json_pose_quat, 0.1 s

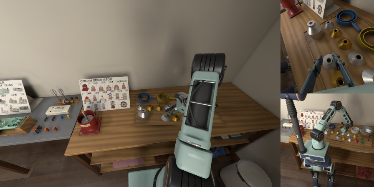R 491 -147 84, 22 55 -81, 93 -38 -1, 40. Base. Camera 3 126 761, 74 -8 -67, -11 -99 0
{"arm": {"position": [0.491, -0.147, 0.084], "rotation": [0.175, -0.790, -0.529, -0.255], "gripper": 0.040}, "base": [0.000, 0.000, 0.000]}

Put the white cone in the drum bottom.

{"arm": {"position": [0.490, -0.149, 0.073], "rotation": [0.174, -0.791, -0.529, -0.254], "gripper": 0.032}}
